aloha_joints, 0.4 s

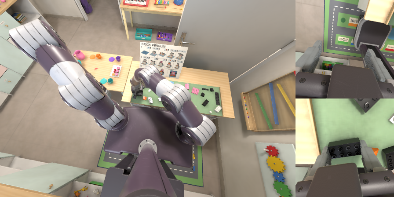R joints -50 68 20 66 0 26 37, 354 162 43, -1 0 -100, 22 -98 0, 62. L joints 49 18 32 123 -1 7 -49, 233 390 207, 0 0 -100, -1 -100 0, 94. Torso joints 841. Base. Camera -3 13 894, 36 6 -93, 16 -99 0
[0.859, 0.314, 0.552, 2.143, -0.020, 0.131, -0.847, 1.00, -0.870, 1.192, 0.352, 1.145, 0.007, 0.455, 0.640, 0.66, 0.841, 0.000, 0.000, 0.000]

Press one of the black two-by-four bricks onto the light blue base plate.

[0.861, 0.314, 0.550, 2.142, -0.011, 0.135, -0.859, 1.00, -0.670, 1.057, 0.407, 1.275, 0.017, 0.404, 0.558, 0.56, 0.841, 0.000, 0.000, 0.000]
